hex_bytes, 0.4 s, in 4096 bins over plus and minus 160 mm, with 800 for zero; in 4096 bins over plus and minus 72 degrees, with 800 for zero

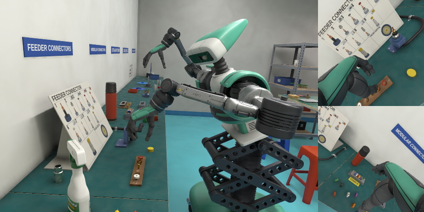R -21 87 1347, 1 100 -1, -100 0 -6, 96, tips 15 -12 123, 21 106 124, 4 106 125, -13 107 122, -28 104 102. L -51 311 772, 0 100 -1, 98 0 -20, 30, tips 14 -24 125, 24 -69 126, 7 -69 125, -10 -40 66, -21 -39 59. Camera 1075, 1 24 97, 100 -5 0

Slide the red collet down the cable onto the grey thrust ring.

800800800800800800000800800800800800800800800800800800800800800800801800A61800800800AF0800800800800800800800800800800800800800800800
